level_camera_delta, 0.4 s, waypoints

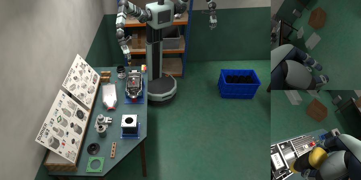R -128 952 1433, 5 100 7, 33 5 -94, 24, tips 12 19 104, 20 57 106, 5 54 104, -8 36 47. L 658 909 1781, 1 100 1, -8 -1 100, 5, tips 13 -26 104, 13 -52 106, 5 -36 63, -9 -34 56. Base. Camera 2060, -5 68 73, 100 7 0

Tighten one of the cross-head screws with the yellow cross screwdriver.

R500502504500608500485t504523493i498487496m501491496r500500500 L501500499500500500501t500501501i500500500m500500500r500500500 B500500500
